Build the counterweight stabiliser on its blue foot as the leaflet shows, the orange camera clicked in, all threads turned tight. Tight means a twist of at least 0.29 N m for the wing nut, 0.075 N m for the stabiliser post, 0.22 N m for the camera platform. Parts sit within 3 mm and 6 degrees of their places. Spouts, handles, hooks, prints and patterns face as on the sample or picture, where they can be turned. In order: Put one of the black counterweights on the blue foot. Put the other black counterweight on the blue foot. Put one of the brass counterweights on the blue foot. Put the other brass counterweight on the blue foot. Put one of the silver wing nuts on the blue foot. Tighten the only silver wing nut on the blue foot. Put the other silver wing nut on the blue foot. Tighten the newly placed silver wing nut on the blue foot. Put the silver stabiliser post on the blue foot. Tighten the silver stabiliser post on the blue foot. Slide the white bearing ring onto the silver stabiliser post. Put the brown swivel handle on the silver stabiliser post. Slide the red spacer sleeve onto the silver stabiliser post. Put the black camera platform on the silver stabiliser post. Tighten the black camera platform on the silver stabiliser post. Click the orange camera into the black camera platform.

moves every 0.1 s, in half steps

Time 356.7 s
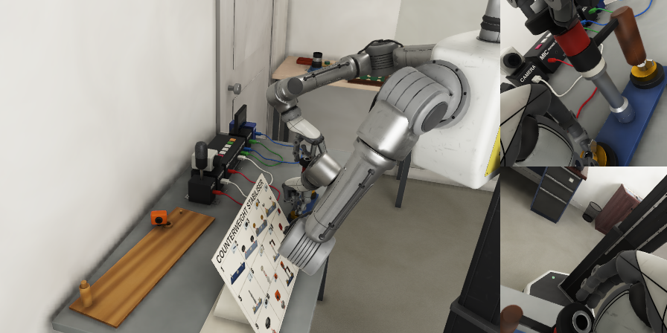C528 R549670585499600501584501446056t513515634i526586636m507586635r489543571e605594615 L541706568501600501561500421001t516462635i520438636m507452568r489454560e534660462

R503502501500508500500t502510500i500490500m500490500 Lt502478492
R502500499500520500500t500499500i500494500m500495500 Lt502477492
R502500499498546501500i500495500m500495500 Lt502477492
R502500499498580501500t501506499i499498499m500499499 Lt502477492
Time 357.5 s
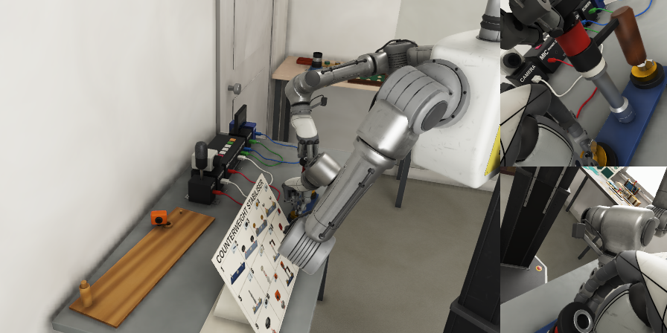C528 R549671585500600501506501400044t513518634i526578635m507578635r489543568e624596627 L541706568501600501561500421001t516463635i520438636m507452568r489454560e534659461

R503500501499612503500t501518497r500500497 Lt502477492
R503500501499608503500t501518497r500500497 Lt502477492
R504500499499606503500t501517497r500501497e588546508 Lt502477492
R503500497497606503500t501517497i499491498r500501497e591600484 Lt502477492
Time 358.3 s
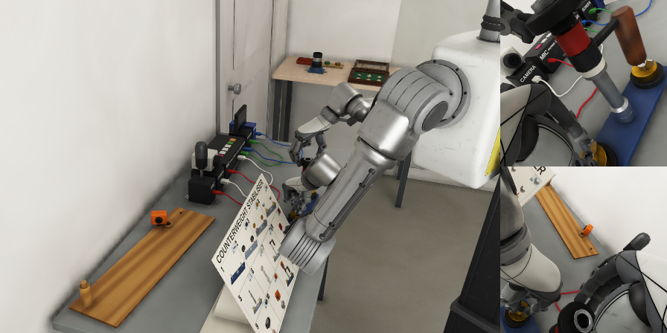C528 R549671586500600499400500494043t513519634i526578636m507579635r489545561e655624622 L541706568501600501561500421001t516463635i520438636m507452568r489454560e534660461

R499500498503616501500t501516497r500501499 Lt502477492
R501500497503616501500t501516497 Lt502477492
R501498497503602501500t501516497 Lt502477492
R501498497502560499500t501516497 Lt502477492
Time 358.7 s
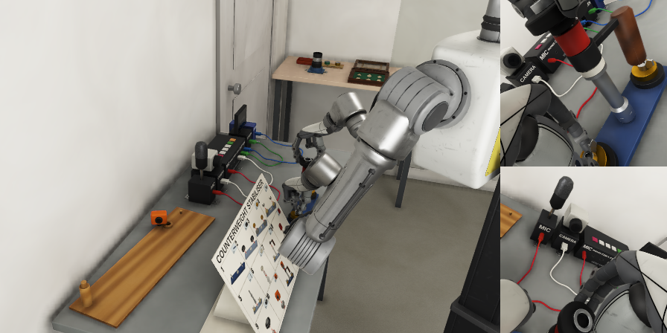C528 R549671586499600499426500567043t513519634i526579636m507579635r489546560e647644603 L541706568501600501561500421001t516463635i520438636m507452568r489454560e534660462

R501498497502522499500t501516497 Lt502477492
Rt501516497m499491497 Lt502477492
Rt501516497 Lt502477492
R499498498t500510499i499494499m500494499 Lt502477492
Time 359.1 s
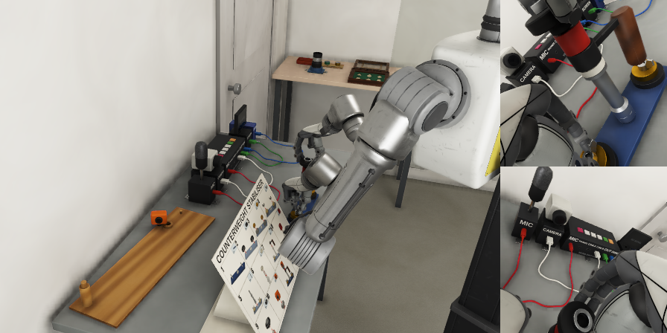C528 R549671586499600500433499574043t513519634i526579636m506579635r489546560e645646601 L541706568501600501561500421001t516463635i520438636m507452568r489454560e534660462

Rt500502500i500498500m501499500 Lt502477492
R499498498500496500500t500499500i500501500m501500500 Lt502477492
R499500498500488500500m500501500 Lt502477492
R499500498500472500500t500499500i500501500 Lt502477492
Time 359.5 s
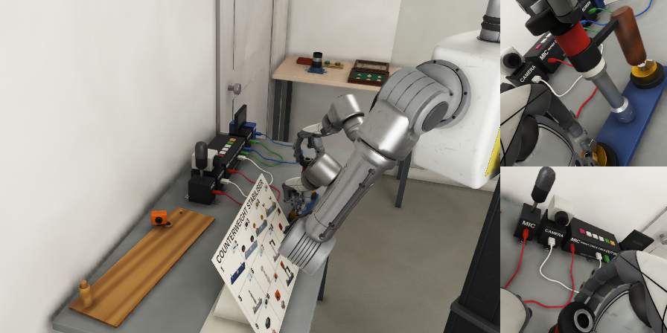C528 R549671586499600500430499571047t513518634i526580636m507580636r489546560e645645602 L541706568501600501561500421001t516463635i520438636m507452568r489454560e534660462

R499500498500442500500m500501500 Lt502477492
R499498498500414500500t499497500i500503500m500504500e549436577 Lt502478492
R502498499500400500500t499495500i500507500m500508500r500498504 Lt502478492
R502498499500396500500t499496500i500506500r500499506 Lt502478492
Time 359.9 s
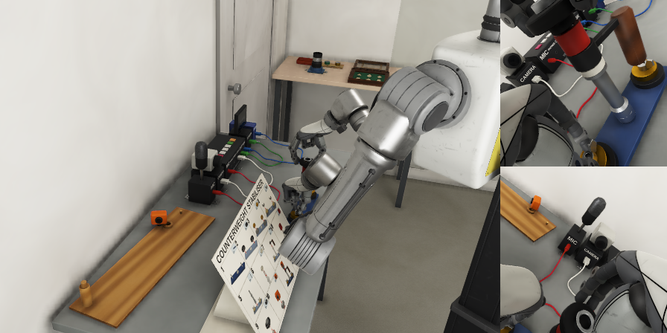C528 R549671585500600501403500525054t513515634i526584636m507585636r489546561e653634615 L541706568501600501561500421001t516463635i520438636m507452568r489454560e534659462

R500498500498398501500t500499500m500503500r500499506 Lt502477492
R500498500498398501500t500501500m500499500r500499506 Lt502477492
R500496500497398499500r500499505 Lt502477492
R501496502497398499500t500501500r500499504 Lt502477492
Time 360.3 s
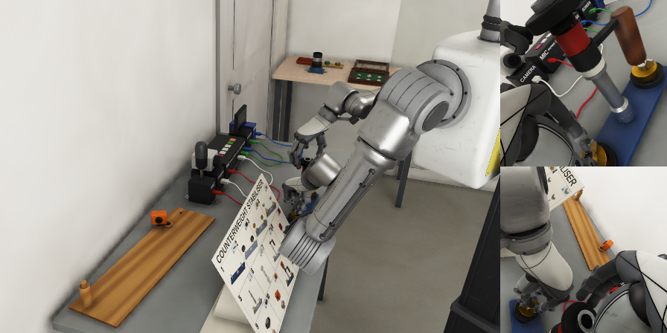C528 R549671585500600502412501453057t513514634i526587636m507587636r489544569e651611629 L541706568501600501561500421001t516463635i520438636m507452568r489454560e534659462

R499498503497398499500e426402523 L499522496t502477492
R498498501497398499500 Lt502477492
R499494496497398499500 Lt502477492
R499494496497396499500 L501522496t502477492
